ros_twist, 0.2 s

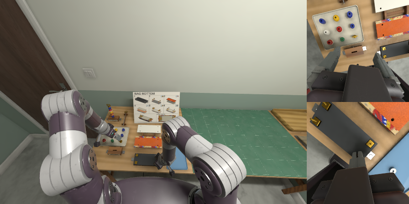R 303 -15 41, 20 25 -95, 77 -64 0, 3. L 411 290 191, 23 -11 -97, -40 -92 1, 94. Base. Camera 25 4 887, 72 2 -69, 3 -100 0

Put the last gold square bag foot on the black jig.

right_twist: {linear: {x: 0.000, y: -0.001, z: -0.021}, angular: {x: 0.00, y: 0.00, z: 0.00}}
right_gripper: {position: 0.000}
left_twist: {linear: {x: 0.000, y: 0.000, z: 0.000}, angular: {x: 0.00, y: 0.00, z: 0.00}}
left_gripper: {position: 0.094}
cmd_vel: {linear: {x: 0.000, y: 0.000}, angular: {z: 0.00}}
